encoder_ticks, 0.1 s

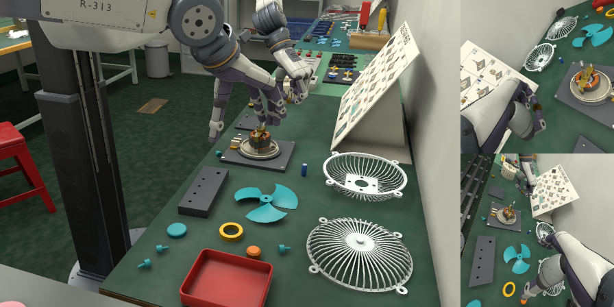R joints 108 75 -118 118 105 -44 -27, 458 -259 193, 0 -1 -100, 49 87 -1, 96, tips 15 -12 123, 21 106 124, 4 106 125, -13 107 122, -28 104 102. L joints 85 50 -111 122 39 -48 63, 478 119 99, 0 0 -100, -86 52 0, 5, tips 18 -32 106, 18 -60 108, 7 -44 66, -10 -42 59, -21 -40 54. Torso joints 729. Base. Camera 628 -820 459, -28 83 -48, 95 32 0
3274,2904,709,3389,3239,1543,1744,96,15,-12,123,21,106,124,4,106,125,-13,107,122,-28,104,102,3017,2615,786,3436,2494,1500,2759,5,18,-32,106,18,-60,108,7,-44,66,-10,-42,59,-21,-40,54,729,0,0,2048

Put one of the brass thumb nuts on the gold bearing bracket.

3270,2903,706,3388,3237,1548,1742,96,15,-12,123,21,106,124,4,106,125,-13,107,122,-28,104,102,3042,2538,802,3453,2535,1466,2761,3,18,-33,105,19,-57,106,7,-44,66,-10,-42,59,-21,-40,54,732,0,0,2048
